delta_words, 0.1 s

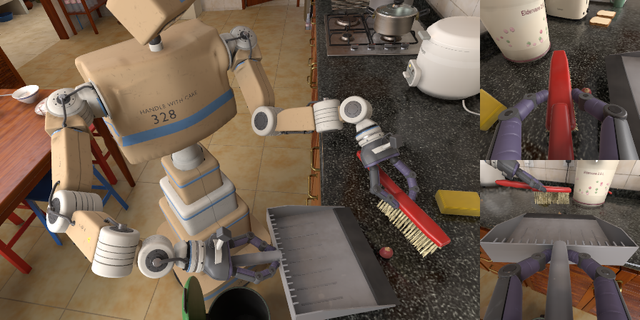R 10 578 297, 91 38 13, 14 0 -99, 15, tips 0 -17 145, 0 15 146. L 322 564 418, 32 54 -78, -93 0 -38, 29, tips 0 23 145, 0 -23 146. Camera 1557, -7 69 72, 100 10 0

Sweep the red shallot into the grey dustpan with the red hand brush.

R up 1 tipaway 0 close 14t500527486i500461476 L left 6 up 1 near 25 tipnear 1 cw 3 close 15t500471487i500541478
